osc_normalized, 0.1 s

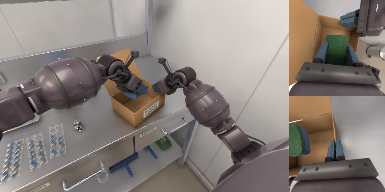R 617 -391 961, 73 20 -65, 26 -97 0, 3. L 611 -283 1011, 16 -62 -77, -97 -25 0, 50. Camera 170 -45 1367, 66 -41 -63, -53 -85 0

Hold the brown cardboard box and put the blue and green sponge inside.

[0.000, 0.000, 0.000, 0.000, 0.000, 0.000, 1.00, 0.001, 0.000, -0.005, 0.000, 0.000, 0.000, -0.01]
